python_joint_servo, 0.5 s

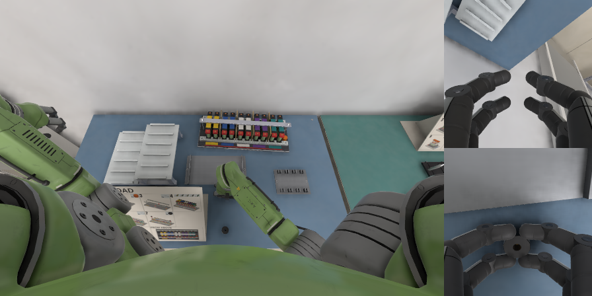R joints -39 -46 68 62 149 101 -77, 296 -23 6, 0 0 -100, -9 -100 0, 3, tips 19 -9 129, 18 9 130, -18 8 129, -18 -10 130. L joints 47 -11 71 87 112 161 14, 399 520 384, 38 32 -87, -65 76 0, 17, tips 18 16 146, 18 -17 147, -18 -17 146, -18 16 146. Torso joints 847. Base. Head 0 62. Camera 96 1 825, 47 0 -88, 0 -100 0
right.servo_j([-0.679, -0.800, 1.192, 1.076, 2.592, 1.769, -1.348])
right.gripper.move(0.003)
right.move_thumb(0.019, -0.009, 0.129)
right.move_index(0.018, 0.009, 0.130)
right.move_middle(-0.018, 0.008, 0.129)
right.move_ring(-0.018, -0.010, 0.130)
left.servo_j([0.826, -0.187, 1.232, 1.525, 1.959, 2.814, 0.245])
left.gripper.move(0.017)
left.move_thumb(0.018, 0.016, 0.146)
left.move_index(0.018, -0.017, 0.147)
left.move_middle(-0.018, -0.017, 0.146)
left.move_ring(-0.018, 0.016, 0.146)
torso.move(0.847)
base.move(0.000, 0.000, 0.000)
head.move(0.000, 1.082)

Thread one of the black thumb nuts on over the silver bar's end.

right.servo_j([-0.661, -0.825, 1.229, 1.094, 2.573, 1.811, -1.385])
right.gripper.move(0.000)
right.move_thumb(0.019, -0.008, 0.130)
right.move_index(0.018, 0.003, 0.128)
right.move_middle(-0.018, 0.004, 0.129)
right.move_ring(-0.018, -0.004, 0.127)
left.move_thumb(0.018, 0.016, 0.147)
head.move(0.003, 1.081)
